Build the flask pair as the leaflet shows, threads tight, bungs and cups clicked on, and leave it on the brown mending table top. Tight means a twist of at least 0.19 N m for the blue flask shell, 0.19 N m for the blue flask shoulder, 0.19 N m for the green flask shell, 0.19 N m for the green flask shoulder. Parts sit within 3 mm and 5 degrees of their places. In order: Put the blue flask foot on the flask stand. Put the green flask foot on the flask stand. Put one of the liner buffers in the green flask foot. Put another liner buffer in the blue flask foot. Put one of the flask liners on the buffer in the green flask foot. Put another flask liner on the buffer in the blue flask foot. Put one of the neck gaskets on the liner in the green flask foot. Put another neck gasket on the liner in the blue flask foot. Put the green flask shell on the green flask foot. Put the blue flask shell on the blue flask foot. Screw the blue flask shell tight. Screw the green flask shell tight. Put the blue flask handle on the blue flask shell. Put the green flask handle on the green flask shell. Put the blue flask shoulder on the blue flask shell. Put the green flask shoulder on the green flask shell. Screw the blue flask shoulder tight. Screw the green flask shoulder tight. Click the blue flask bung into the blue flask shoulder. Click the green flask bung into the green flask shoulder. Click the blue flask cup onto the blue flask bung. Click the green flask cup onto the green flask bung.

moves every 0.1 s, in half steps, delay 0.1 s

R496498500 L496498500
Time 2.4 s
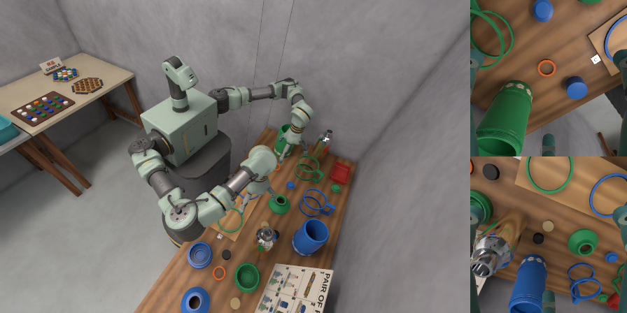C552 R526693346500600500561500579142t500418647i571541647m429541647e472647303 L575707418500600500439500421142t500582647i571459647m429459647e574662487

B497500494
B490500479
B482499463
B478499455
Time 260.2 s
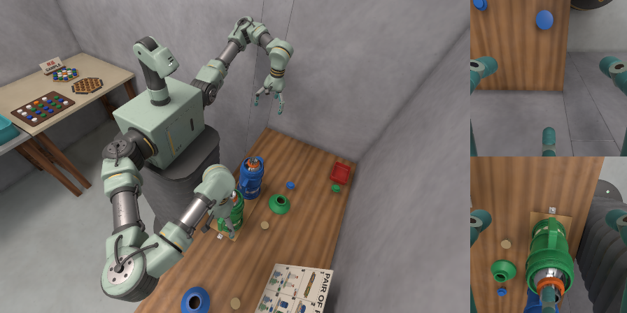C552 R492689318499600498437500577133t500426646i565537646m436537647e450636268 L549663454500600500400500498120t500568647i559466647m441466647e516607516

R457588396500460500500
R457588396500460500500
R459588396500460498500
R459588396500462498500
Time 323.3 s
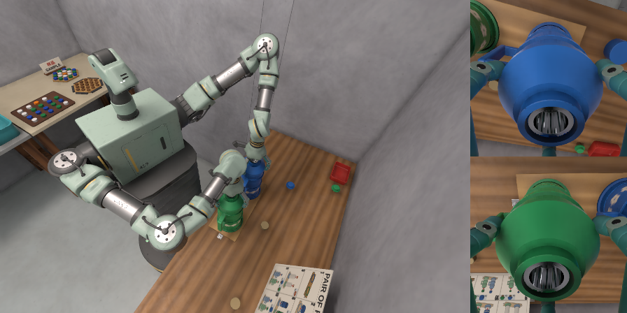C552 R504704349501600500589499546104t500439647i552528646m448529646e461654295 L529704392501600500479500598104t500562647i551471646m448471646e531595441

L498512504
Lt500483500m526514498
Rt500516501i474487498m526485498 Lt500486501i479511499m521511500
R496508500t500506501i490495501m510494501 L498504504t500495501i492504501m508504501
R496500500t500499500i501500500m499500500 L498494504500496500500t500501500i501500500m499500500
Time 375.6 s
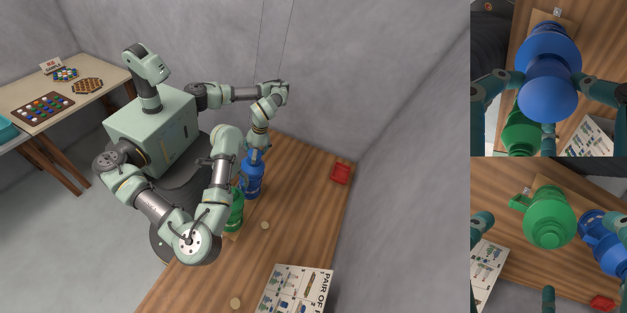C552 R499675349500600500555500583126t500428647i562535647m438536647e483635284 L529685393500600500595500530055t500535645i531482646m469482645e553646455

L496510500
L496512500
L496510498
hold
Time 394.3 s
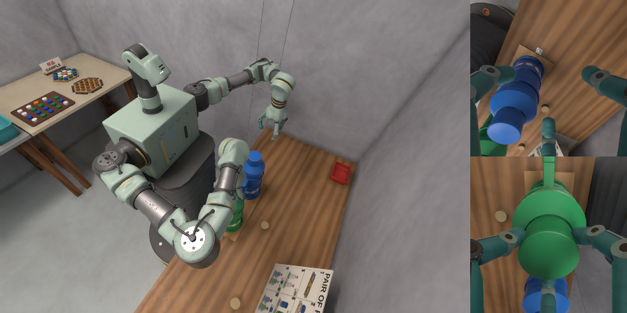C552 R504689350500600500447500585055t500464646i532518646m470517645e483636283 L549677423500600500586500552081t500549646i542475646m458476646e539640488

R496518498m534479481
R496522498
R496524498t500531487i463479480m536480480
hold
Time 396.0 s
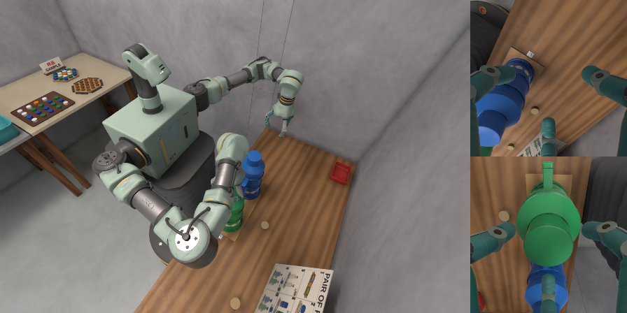C552 R503681347500600500448500585081t500451646i542524647m458524647e480630281 L560677429499600500582501557081t500549646i542475646m458476646e537639491

R430438411500514502500 L543496526500492498500
R426442408500514502500
R428444411500514502500 L504496502
R432448417500512502500
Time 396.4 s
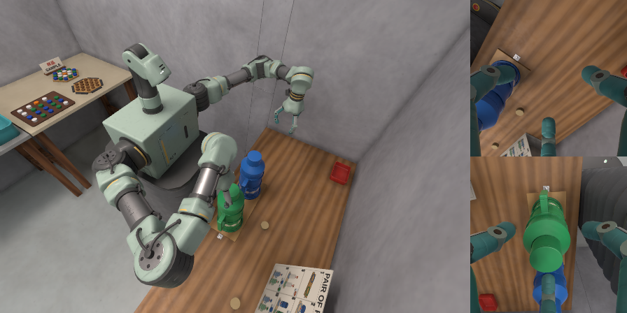C552 R493670334500600500455500589082t500451647i542524647m457524647e466623270 L570676434500600500578500563081t500549646i542475646m458476646e536638492

R443456431500510500500
R455466446500508500500
R472478467
hold
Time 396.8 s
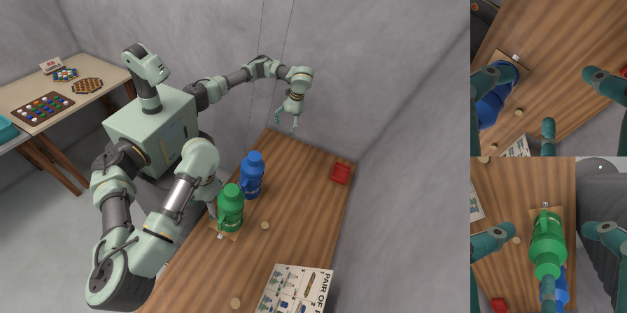C552 R483662322500600500460500592082t500451647i542524647m457524647e451620262 L570676434500600500578500563081t500549646i542475646m458476646e536638492

hold
hold
hold
R496498500
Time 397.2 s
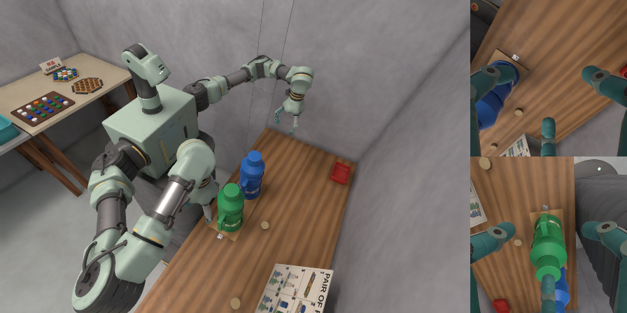C552 R482661320500600500461500592082t500451647i542524647m457524647e448619261 L570676434500600500578500563081t500549646i542475646m458476646e536638492

hold
hold
L494496498
R496498500
hold
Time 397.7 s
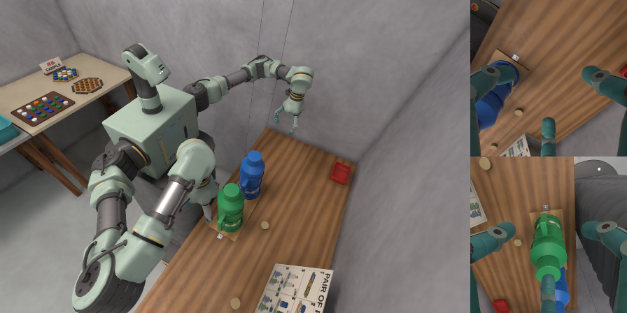C552 R481661320500600500461500592082t500451647i542524647m457524647e448619261 L570676434500600500578500563081t500549646i542475646m458476646e536638492

hold
hold
hold
hold
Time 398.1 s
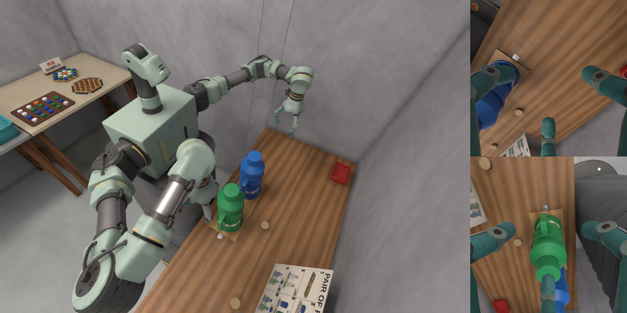C552 R481661320500600500461500592082t500451647i542524647m457524647e448619261 L570676434500600500578500563081t500549646i542475646m458476646e536638492

hold
hold
hold
hold
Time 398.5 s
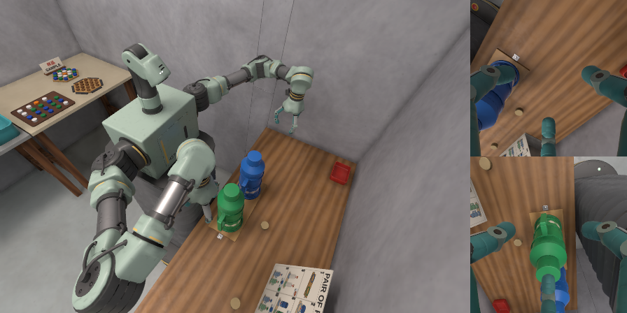C552 R481661320500600500461500592082t500451647i542524647m457524647e448619261 L570676434500600500578500563081t500549646i542475646m458476646e536638492

done
